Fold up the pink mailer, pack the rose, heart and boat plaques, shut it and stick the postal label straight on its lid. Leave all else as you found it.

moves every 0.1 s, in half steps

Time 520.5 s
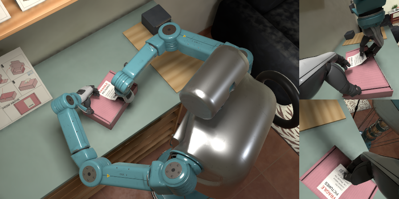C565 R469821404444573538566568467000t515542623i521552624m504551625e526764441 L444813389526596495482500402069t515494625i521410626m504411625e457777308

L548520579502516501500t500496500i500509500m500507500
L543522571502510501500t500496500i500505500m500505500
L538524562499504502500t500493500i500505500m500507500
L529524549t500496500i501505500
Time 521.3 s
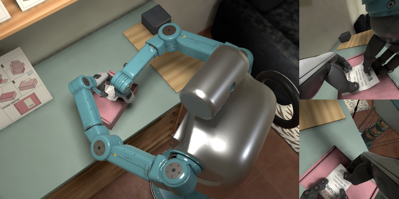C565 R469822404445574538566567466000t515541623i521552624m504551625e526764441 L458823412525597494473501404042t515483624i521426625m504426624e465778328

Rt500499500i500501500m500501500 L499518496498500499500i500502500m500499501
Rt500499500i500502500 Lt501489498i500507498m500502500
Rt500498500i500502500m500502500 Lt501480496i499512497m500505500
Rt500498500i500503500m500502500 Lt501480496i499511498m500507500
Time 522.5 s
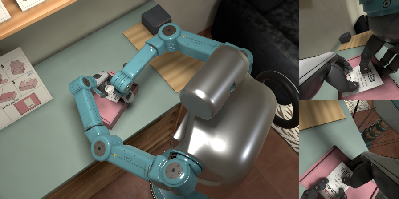C565 R469822404445574538566567466018t515531624i521567626m504562625e526764441 L458823413524597495472502404040t515482625i521427625m504428626e465779328

Lt500498500m499496502
hold
Rm500501501 Lt500498499
L499508498m500496501
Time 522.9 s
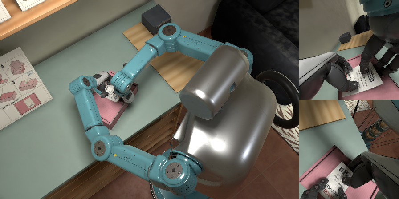C565 R469822404445574538566567466016t515531624i521563626m505563625e526764441 L458823413524597495472502404038t515480625i521427625m504428626e465779328

R502502501 L498518493496500499500
L496524491492500498500
R500502500500502500500 L496524491m500496501
Rm499501500
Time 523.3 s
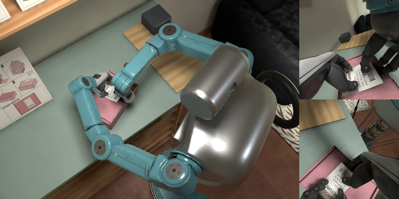C565 R470822404445574538566567466016t515531624i521563626m505563625e526764441 L458823413525597494472502404038t515479624i521427625m504426625e466778329

hold
hold
Lm499498503
L500522492494498500500
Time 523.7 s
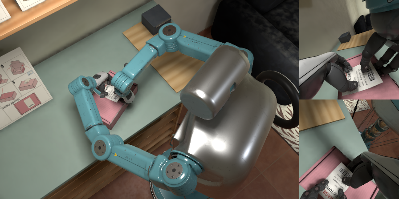C565 R470822404445574538566567466016t515531624i521563626m504562625e526764441 L458824413525597495472502404038t515479624i521427625m505426624e466778329

R497502503 Lm498498503
Rm500502501 L498522491
hold
Lm499498503
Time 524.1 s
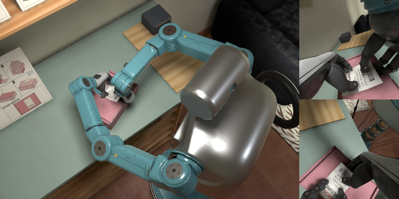C565 R470822404445574538566567466017t515531624i521563626m504563625e526764441 L458823413525597495473502404038t515479624i521427625m504426624e465779328

hold
Rt500499500i500501500m501502500 Lm499499504
R505502497t500498500m501503500
R515500491t500499500
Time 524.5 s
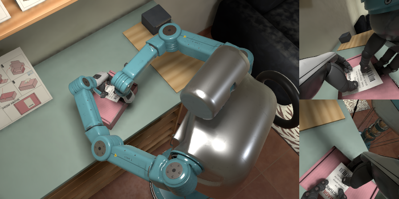C565 R470822404445574538566567466018t515530624i521563626m504563625e526764441 L458823413525597495473502404037t515479624i521427625m504427626e465779328

R522498487t500498500i500502500m500505501
R524496488i500501500m500504501
R531488494t500496500i500504500m500509501
R536476503t500499500i500501500m500505501 Lm499498502
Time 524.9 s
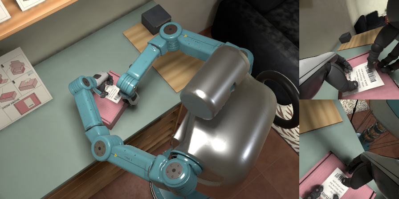C565 R476820401445574538566567466024t515528624i521565626m505568626e527764443 L458823413525597495473502404037t515479624i521427625m504427626e465779328

R537470510t500496500i500504500m500503500
R530474510m500500499
R516482508500500500500
R505494505 Lm499497502
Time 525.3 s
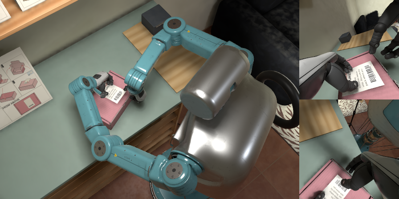C565 R483815403444574538566567466030t515525624i521569626m505570625e531762448 L458823413525597495473502404037t515479624i521427625m504427626e465779328

hold
hold
R498498522t501499500i500501500 L498510491
R500494548t501497500i500503500m500502500 L498498491494498500500m499498502
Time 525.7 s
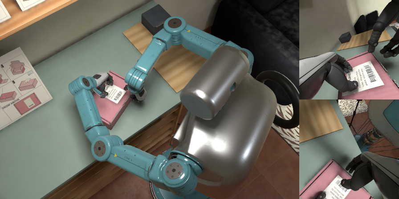C565 R483814405444574538566567466031t515524624i521570626m505570625e532762449 L458823412525597495473502404038t515479624i521427625m504425626e465779328

R502490573t500494500i500506500m500506500 L507494489496484509500
R504488588t500497500i500502500m500502500 L519492484497470518500
R504486594t500494500i500506500m500506500 L530494481498460522500m500502499
R504486596t500498500i500502500m500502500 L534500482500456525500m501502498
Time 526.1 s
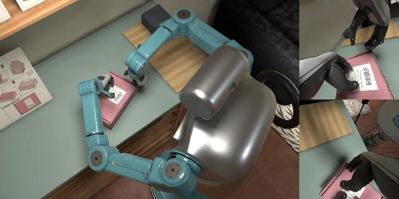C565 R483812423444574538566567466040t515519624i521574626m505574625e542759459 L461822409514599496492497400038t515479624i521427625m503425627e462782318

R504486596t500493500i500507500m500507500 L529506485502460523500
R505486592t500498500i500501500m500501500 L524512488503468519500
R502490577t500493500i500506500m500506500 L512520493501482511500
R501492558t500493500i500506500m500506500 L504524499
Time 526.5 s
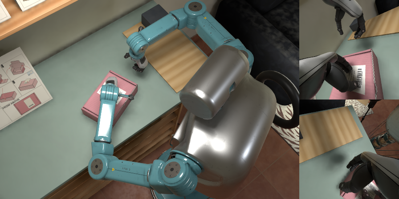C565 R484809442444574538566567466050t515514624i521579626m504580625e552756466 L465824407500600500515500401037t515479624i521427625m504427625e463786312

R500496531i500506500 L500518500
R499500510
L499516496496500499500i500498500
Li500497500
L499514498m500498501
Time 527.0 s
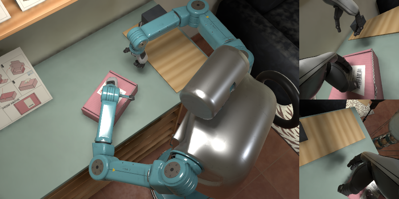C565 R484808446444574538566567466062t515508624i521585626m504585625e554756467 L465824407500600501516501401036t515479624i521428625m504428624e463787311

L499506498i499497501
L499494498m500498502
L499478498
L500464500
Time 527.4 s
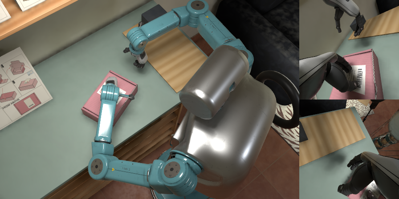C565 R484808446445574538566567466062t515508624i521585626m504585625e554756467 L465822407500600500516500401039t515479624i520425626m504426626e463786312

L500464500i501501499m500501499
L502472501i501502500
L500486500
hold
